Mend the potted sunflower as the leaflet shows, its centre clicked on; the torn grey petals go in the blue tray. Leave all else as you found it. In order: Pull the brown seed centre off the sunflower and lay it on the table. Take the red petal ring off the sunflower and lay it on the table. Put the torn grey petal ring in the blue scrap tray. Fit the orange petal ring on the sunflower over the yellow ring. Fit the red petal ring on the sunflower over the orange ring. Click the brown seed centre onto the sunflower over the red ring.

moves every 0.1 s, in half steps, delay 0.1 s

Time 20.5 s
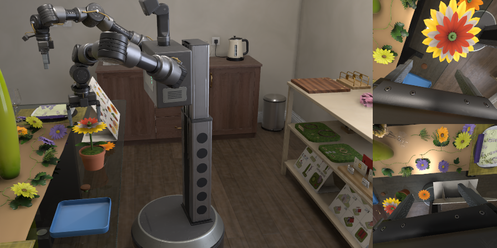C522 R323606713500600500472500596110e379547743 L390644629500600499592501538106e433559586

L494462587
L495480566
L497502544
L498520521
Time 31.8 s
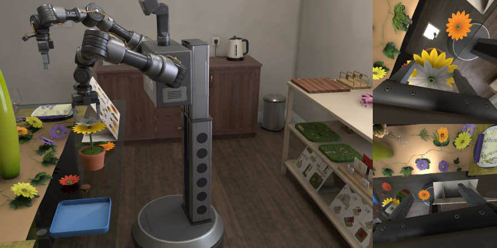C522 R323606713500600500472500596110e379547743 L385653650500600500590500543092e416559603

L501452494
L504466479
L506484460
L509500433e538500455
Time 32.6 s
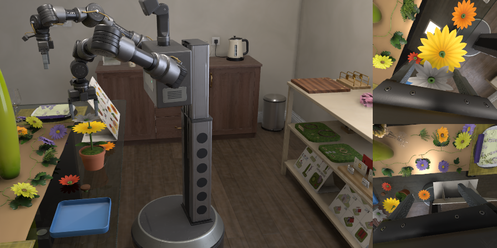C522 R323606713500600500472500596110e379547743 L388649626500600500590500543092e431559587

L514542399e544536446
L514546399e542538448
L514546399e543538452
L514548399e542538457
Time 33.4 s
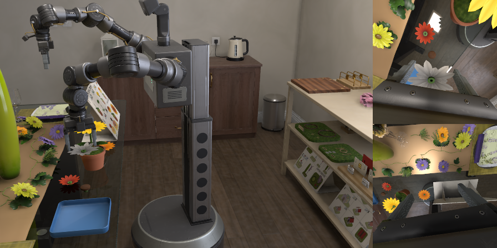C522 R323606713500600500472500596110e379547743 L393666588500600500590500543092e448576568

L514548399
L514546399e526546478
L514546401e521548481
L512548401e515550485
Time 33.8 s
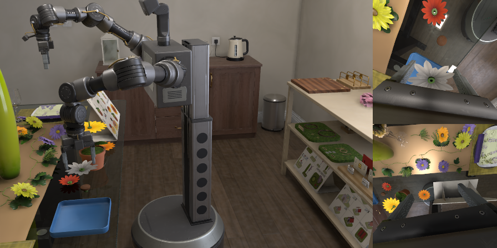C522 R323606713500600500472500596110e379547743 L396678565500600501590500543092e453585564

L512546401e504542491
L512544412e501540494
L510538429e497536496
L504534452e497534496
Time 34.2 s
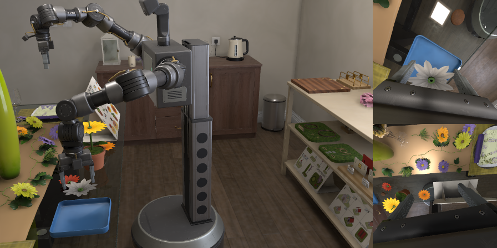C522 R323606713500600500472500596110e379547743 L399686548500600501590499543092e453594562

L501532475e496524499
L500526492
L500514498
hold
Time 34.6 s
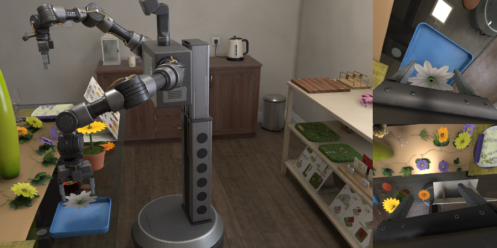C522 R323606713500600500472500596110e379547743 L399692543500600500590500543092e452597562

hold
hold
hold
L500516502
L500534502
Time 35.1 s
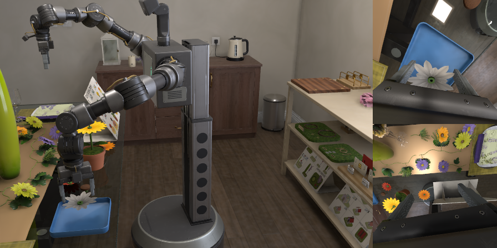C522 R323606713500600500472500596110e379547743 L399694543500600500590500543092e452598562

L502554502
L500564502
L500560502
L500544500
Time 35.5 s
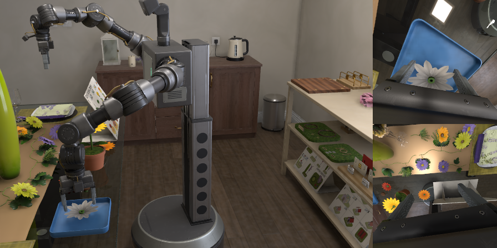C522 R323606713500600500472500596110e379547743 L399705543500600500590500543092e449605563

L502528500
L502520502
hold
L500504500
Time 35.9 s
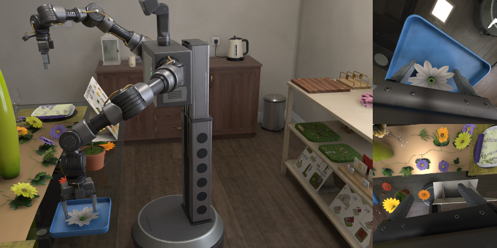C522 R323606713500600500472500596110e379547743 L399709543500600500590500543092e448607564

hold
hold
L500500500500500500516
hold
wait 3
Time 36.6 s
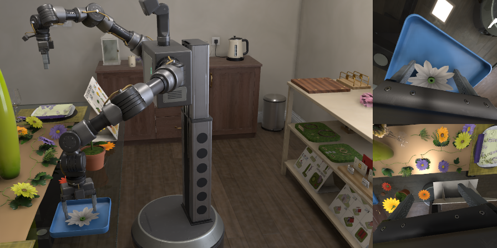C522 R323606713500600500472500596110e379547743 L399709543500600500590500543106e448608564

hold
L500496502
L500478502
L500456502
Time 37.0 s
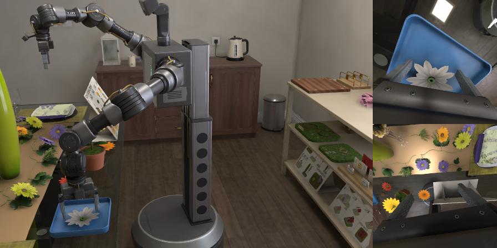C522 R323606713500600500472500596110e379547743 L399708544500600500590500543108e449607564

L500434510
L499422527500502500500
L496420552500504500500e523450493
L495428575500506500500e518454496
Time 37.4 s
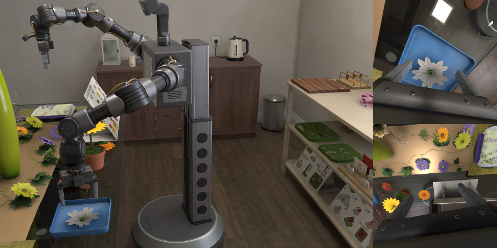C522 R323606713500600500472500596110e379547743 L399693549499600500591501542108e453598562

L494434589500508500500
L493434595502508500500
L494432599502508498500
L494434599502508498500e486456511
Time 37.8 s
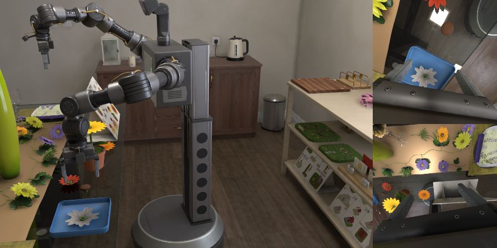C522 R323606713500600500472500596110e379547743 L398680567499600499593501537108e455591562

L493432602502510500500e481446516
L495432603502510500500e474434524
L495434603502508498500e469432529
L494434601502508498500e466440532
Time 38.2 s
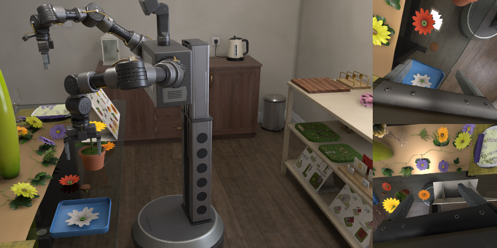C522 R323606713500600500472500596110e379547743 L397666587499600500595501531108e451579566

L493434602502508498500e463436538
L493434602502508500500e464430544
L495438603502508500500e461436549
L494444608502508500500
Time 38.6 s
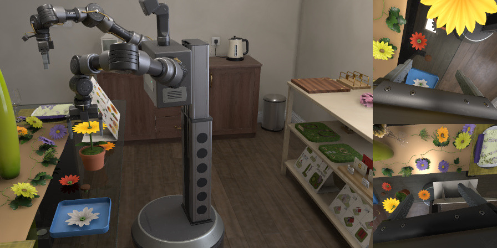C522 R323606713500600500472500596110e379547743 L395651610499600500597501525108e444565574

L492456610500508498500
L491464614500510498500
L492476620502510500500e441466568
L493486622502510500500e439472572
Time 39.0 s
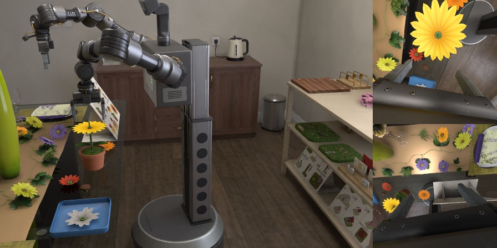C522 R323606713500600500472500596110e379547743 L394645631499600499598501519108e433557587

L494496620502508500500e436480577
L492504618502508500500e433488581
L491518616502508500500e430500586
L493534614502508500500e430514586
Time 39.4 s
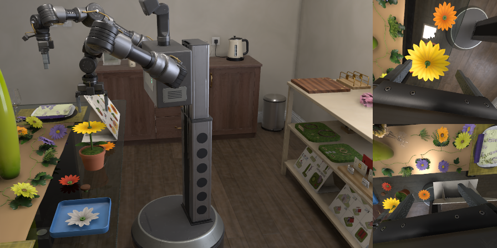C522 R323606713500600500472500596110e379547743 L392646655499600499599501513108e419554603

L493552606502508500500
L493568595502508500500
L495582583500506500500
L497592574500504500500
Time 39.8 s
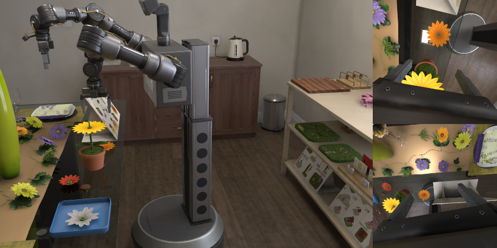C522 R323606713500600500472500596110e379547743 L391659674500600499600500508108e405563621

L496596568500504500500
L495598566502506502500e454576575
L495598566e460586572
L495598566500504502500e466592570
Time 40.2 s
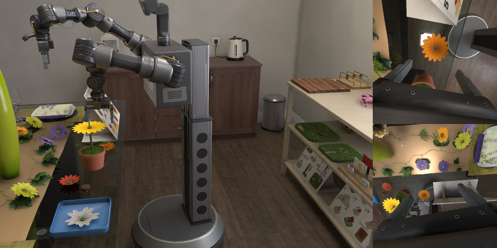C522 R323606713500600500472500596110e379547743 L390679689500600500600500505108e395579636

L496594560500504500500e475586565
L496586552500504500500
L496570531
L499550513500502502500
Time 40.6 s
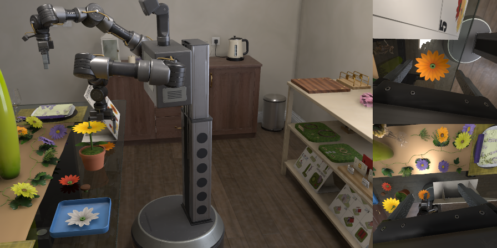C522 R323606713500600500472500596110e379547743 L389698699500600499600500503108e391594648

L500526500
hold
hold
L500500500
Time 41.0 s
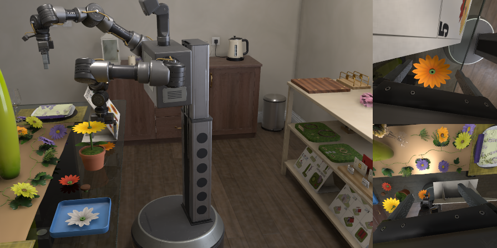C522 R323606713500600500472500596110e379547743 L390700699500600500600500502108e390597648

hold
hold
hold
L500514500
L500530500
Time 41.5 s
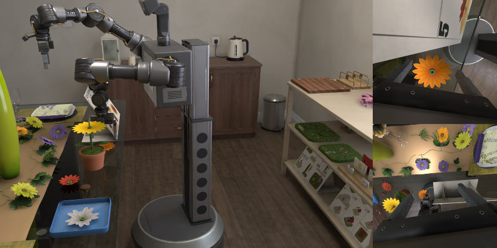C522 R323606713500600500472500596110e379547743 L390702699500600500600500502108e390598648

L500542500
L500542500
L500534500
L500522500
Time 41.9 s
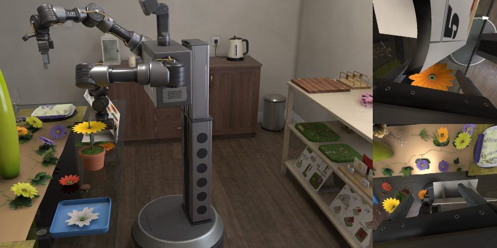C522 R323606713500600500472500596110e379547743 L389709699500600500600500502108e390605649

L500512500
hold
hold
L500500500500500500470
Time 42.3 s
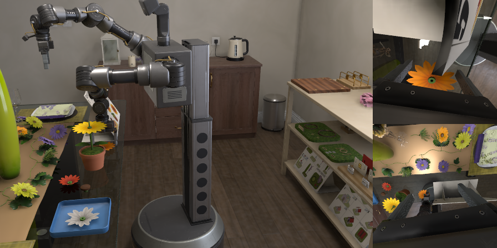C522 R323606713500600500472500596110e379547743 L389710699500600500600500502108e390606649

hold
hold
hold
hold
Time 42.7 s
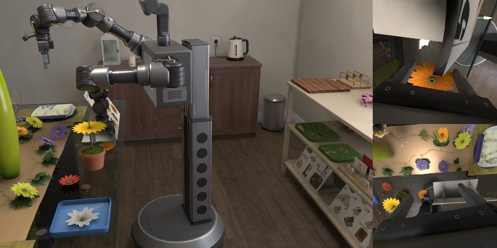C522 R323606713500600500472500596110e379547743 L389710699500600500600500502091e390606649

hold
L500478500
L500454498e501460496
L499424496500498500500e502434489
L501402496500496500500e505420485
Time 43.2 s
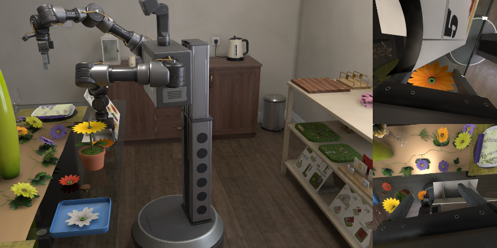C522 R323606713500600500472500596110e379547742 L389699699499600500600501503091e390599648

L500386490500492500500e510410471
L501386484500486498500e515410466
L500386480500484498500
L499386476500482500500
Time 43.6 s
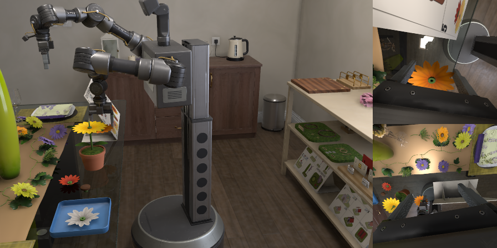C522 R323606713500600500472500596110e379547743 L389679696500600500599500511091e393581642

L499386474500480500500
L497388468500480498500
L496398452500482498500e540426447
L494414434500482498500e543438434
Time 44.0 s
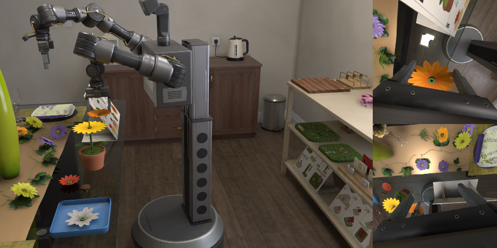C522 R323606713500600500472500596110e379547743 L389656689499600500597501524091e400565632

L492438412500482500500e544458417
L491460396500482500500e544478409
L488480384500484500500e551480410
L488492384500486498500e555478419
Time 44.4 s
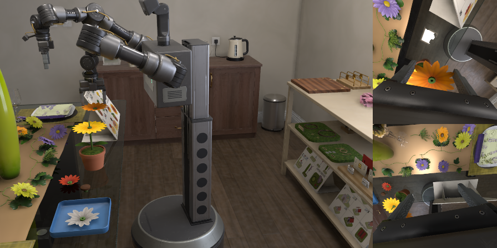C522 R323606713500600500472500596110e379547743 L386646666500600500593500537091e410558615

L491498398500488500500e549486431
L494500420500490500500
L495508448498494500500
L496520472
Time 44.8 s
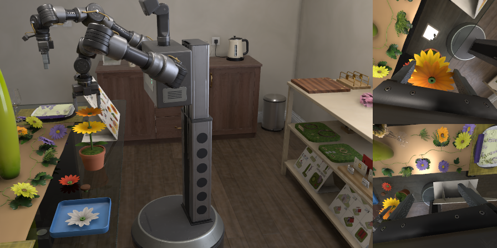C522 R323606713500600500472500596110e379547743 L385647651500600500590500543091e418557603

L498524490
L500522498
L500512500
hold
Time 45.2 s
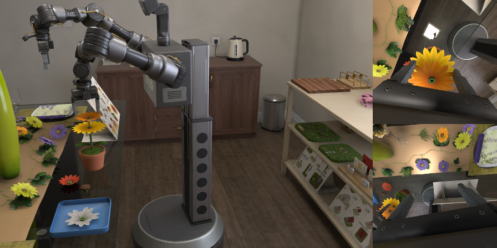C522 R323606713500600500472500596110e379547743 L385651650500600500590500543091e416560602

hold
L500500502
hold
hold
L498504500
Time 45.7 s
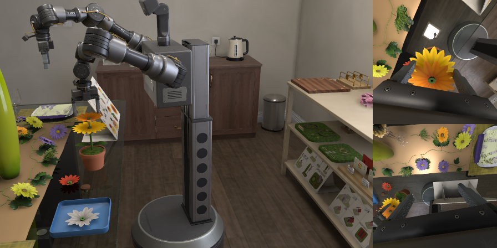C522 R323606713500600500472500596110e379547743 L385651650500600500590500543091e416560602

L498506500
L498506500
L500506500
L500506500
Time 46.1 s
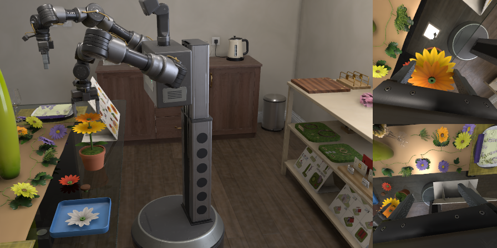C522 R323606713500600500472500596110e379547743 L384652650500600500590500543091e416561602

L500506500
hold
hold
hold
